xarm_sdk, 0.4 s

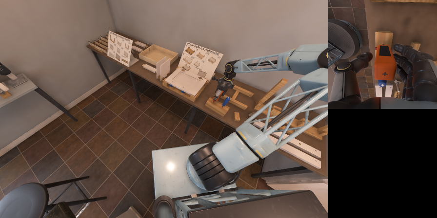R 592 -345 173, 1 -1 -100, 69 -73 2, 53, tips 0 -39 176, 30 37 178, 0 37 178, -30 37 178. Base. Head -8 56. Camera 11 193 921, 56 -7 -83, -13 -99 0
arm.set_servo_cartesian([591.8, -344.6, 173.2, 179.1, 0.1, 43.3])
arm.set_gripper_position(297)
arm.move_thumb(0.0, -39.3, 175.7)
arm.move_index(30.3, 37.4, 178.1)
arm.move_middle(0.0, 37.2, 178.3)
arm.move_ring(-30.3, 37.3, 178.3)
base.move(0.0, 0.0, 0.0)
head.move(-7.6, 55.9)

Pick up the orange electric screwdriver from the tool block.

arm.set_servo_cartesian([591.7, -344.7, 173.4, 179.1, 0.1, 43.3])
arm.set_gripper_position(228)
arm.move_thumb(0.0, -32.4, 175.6)
arm.move_index(30.3, 30.6, 178.1)
arm.move_middle(0.0, 30.4, 178.2)
arm.move_ring(-30.3, 30.5, 178.3)
